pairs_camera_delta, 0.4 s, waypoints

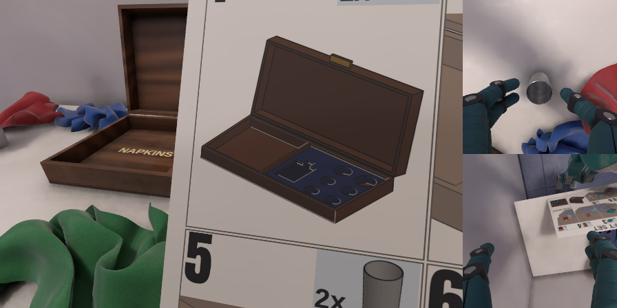R 436 -231 -142, 0 88 48, -95 -14 26, 126, tips 0 -75 146, 12 74 147, -12 74 147. L -478 -66 428, -1 88 47, -57 -39 72, 58, tips 0 38 145, 12 -36 146, -12 -37 147. Base. Head 17 29. Camera 205, 0 -88 -48

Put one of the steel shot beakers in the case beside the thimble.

R: position x=+0 y=+0 z=+0 | L: position x=+0 y=+7 z=+4 rotation rx=+0.1 ry=+0.0 rz=+0.0 grip=+1 thumb thumb_x=+0 thumb_y=+0 thumb_z=+0 index index_x=+0 index_y=+0 index_z=+0 middle middle_x=+0 middle_y=+0 middle_z=+0 | head pan=-0.1 tilt=-0.1
